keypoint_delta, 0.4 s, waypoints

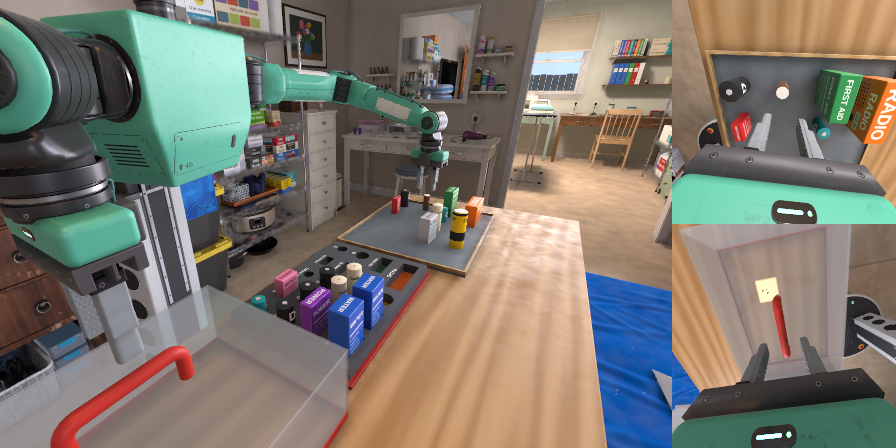R -202 198 226, 1 100 0, -85 0 53, 46. L 302 312 1059, 0 100 1, 75 1 -66, 38. Camera 608, 0 39 92, 100 1 0

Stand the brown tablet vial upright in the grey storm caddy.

R500500499504501497497501502 L516514531497501504504501499
